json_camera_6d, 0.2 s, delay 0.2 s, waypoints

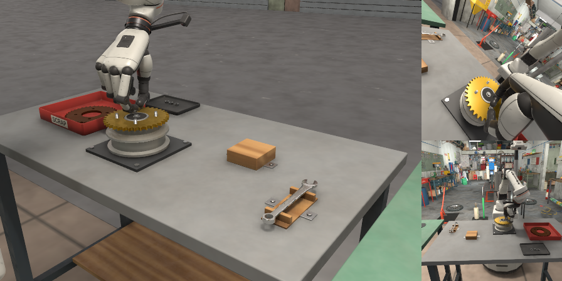R -183 -72 1017, 3 92 39, -37 37 -85, 0, tips 24 52 154, 26 81 157, 9 63 94, -14 59 84, -31 58 76. Base. Camera 409, -1 -92 -39
{"arm": {"position": [-0.183, -0.072, 1.017], "rotation": [0.929, 0.119, -0.351, -0.369, 0.370, -0.852], "gripper": 0.000, "thumb": [0.024, 0.052, 0.154], "index": [0.026, 0.081, 0.157], "middle": [0.009, 0.063, 0.094], "ring": [-0.014, 0.059, 0.084], "little": [-0.031, 0.058, 0.076]}, "base": [0.000, 0.000, 0.000]}

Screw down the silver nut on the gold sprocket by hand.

{"arm": {"position": [-0.181, -0.072, 1.019], "rotation": [0.494, 0.331, -0.804, -0.869, 0.204, -0.450], "gripper": 0.000, "thumb": [0.025, 0.055, 0.153], "index": [0.026, 0.076, 0.155], "middle": [0.009, 0.063, 0.094], "ring": [-0.014, 0.059, 0.084], "little": [-0.030, 0.057, 0.076]}, "base": [0.000, 0.000, -0.001]}
